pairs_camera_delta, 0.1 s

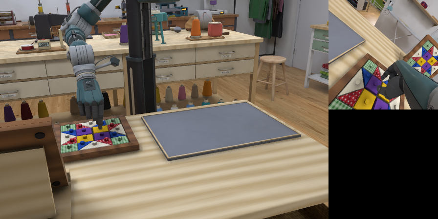R -205 42 976, 5 94 35, 34 31 -89, 9, tips 15 30 124, 15 63 126, 6 43 69, -10 41 61, -22 40 55. Base. Camera 458, -2 -93 -36

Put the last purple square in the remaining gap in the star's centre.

position x=-34 y=-38 z=-14 rotation rx=+0.2 ry=+4.7 rz=+1.8 grip=-1 thumb thumb_x=+0 thumb_y=+0 thumb_z=+0 index index_x=+0 index_y=-1 index_z=-1 middle middle_x=+0 middle_y=+0 middle_z=+5 ring ring_x=+0 ring_y=-1 ring_z=+4 little little_x=+0 little_y=-1 little_z=+4 | base forward=+0 left=+0 turn_left=+0.0
